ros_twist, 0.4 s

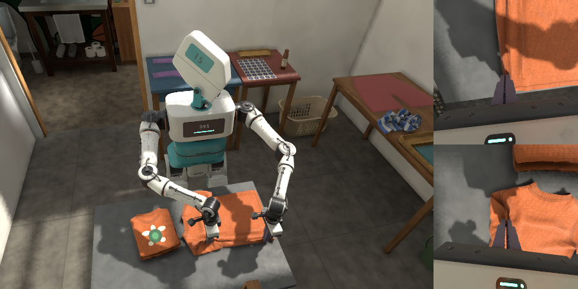R 554 -56 829, 0 1 -100, -100 -1 0, 5. L 598 208 823, 0 0 -100, -100 0 0, 2. Base. Camera 1205 -251 2069, -70 21 -68, 24 97 6

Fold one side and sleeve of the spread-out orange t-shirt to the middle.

right_twist: {linear: {x: -0.002, y: 0.000, z: 0.041}, angular: {x: 0.00, y: 0.00, z: 0.00}}
right_gripper: {position: 0.006}
left_twist: {linear: {x: -0.004, y: 0.000, z: 0.031}, angular: {x: 0.00, y: 0.00, z: 0.00}}
left_gripper: {position: 0.000}
cmd_vel: {linear: {x: 0.000, y: 0.000}, angular: {z: 0.000}}
